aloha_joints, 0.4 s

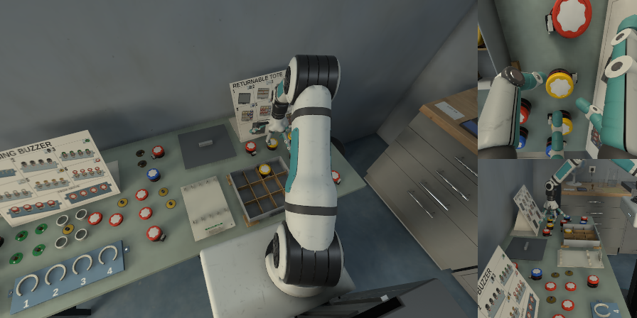R joints 22 52 86 0 42 32, 616 -228 877, -1 0 -100, 58 -81 -1, 61, tips 0 -39 147, 109 -35 133, 23 31 147, -23 31 146, -113 -37 129. Torso joints 752. Base. Camera 12 161 1687, 54 -19 -82, -33 -95 0
[0.389, 0.909, 1.504, -0.001, 0.734, 0.561, 0.39, 0.000, -0.039, 0.147, 0.109, -0.035, 0.133, 0.023, 0.031, 0.147, -0.023, 0.031, 0.146, -0.113, -0.037, 0.129, 0.752, 0.000, 0.000, 0.000]

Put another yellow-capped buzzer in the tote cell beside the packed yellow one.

[0.390, 0.917, 1.498, -0.003, 0.726, 0.558, 0.39, 0.000, -0.039, 0.147, 0.113, -0.036, 0.129, 0.023, 0.031, 0.147, -0.023, 0.031, 0.146, -0.113, -0.037, 0.129, 0.752, 0.000, 0.000, 0.000]
